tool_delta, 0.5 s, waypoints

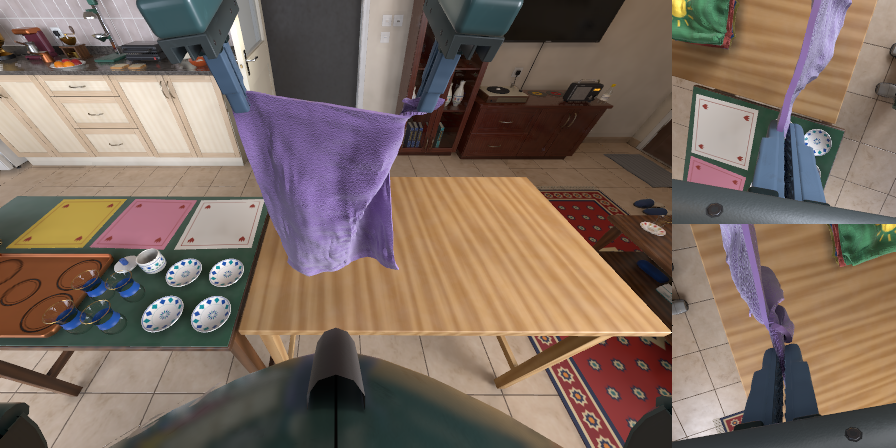R 119 114 346, -7 97 24, -1 -25 97, 4. L -126 114 345, 11 96 24, 1 24 -97, 3. Base. Head 0 45. Camera 1429, 0 71 71, 100 0 0

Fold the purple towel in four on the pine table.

R499500499500500500496 L500500500500500500497 B500500500
